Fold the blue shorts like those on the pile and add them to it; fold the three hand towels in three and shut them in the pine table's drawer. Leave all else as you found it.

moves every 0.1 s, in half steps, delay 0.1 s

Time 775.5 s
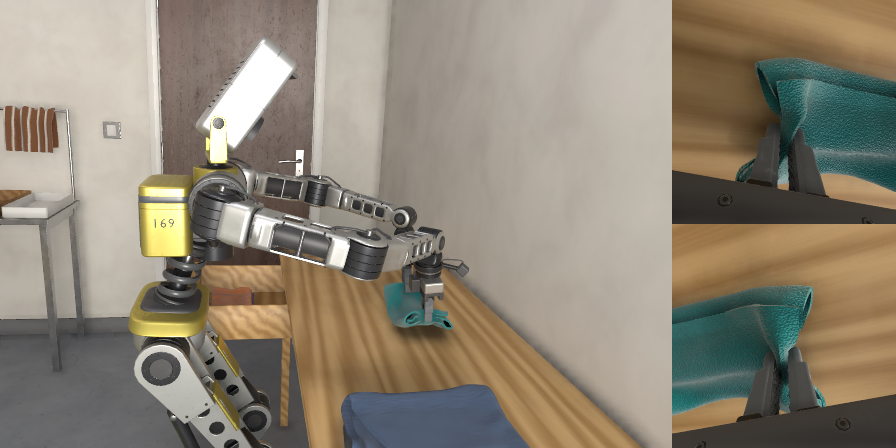C514 R565635549509599514512513402010e518575483 L560635597511599488509487401010e490573635

R496480500497502501500 L497482501
L500494500503502499500
hold
hold
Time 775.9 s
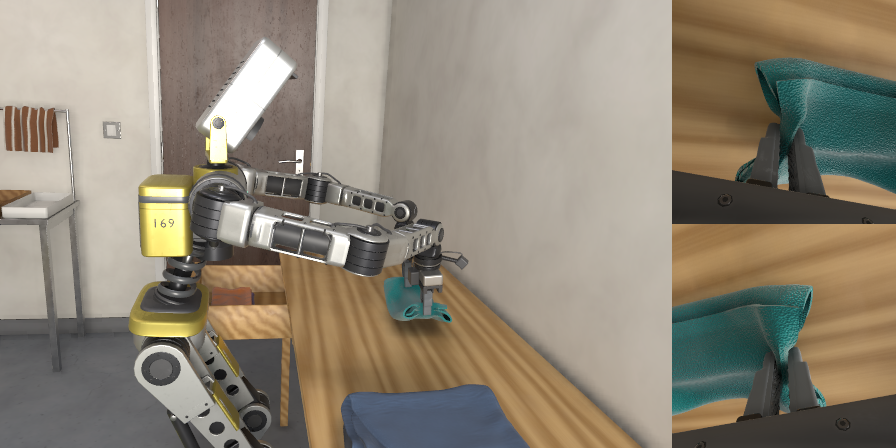C514 R565632549509599513511512401010e518573483 L560633597511599489508488401010e490571635

hold
hold
R481488493498512499500 L496488495502510501500
R461476487497522498500 L495474490503520499500
R453470484496524500500 L492466486503524499500
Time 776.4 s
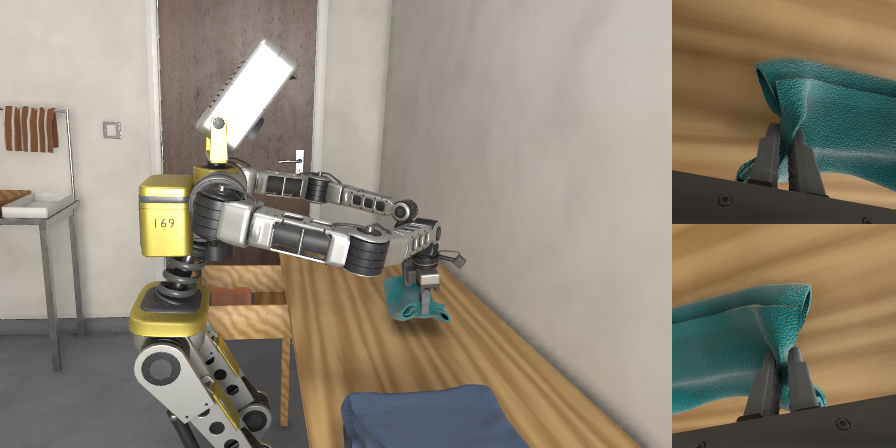C514 R561630547510599511504511401009e518572479 L559630595510599489501489401010e490570635

R455472485497524501500 L494468487503524499500
R456472486497524501500 L495470485503524499500e505476496
R455472488497526501500 L494472484503524499500
R453478492499528502500 L495478482503526499500
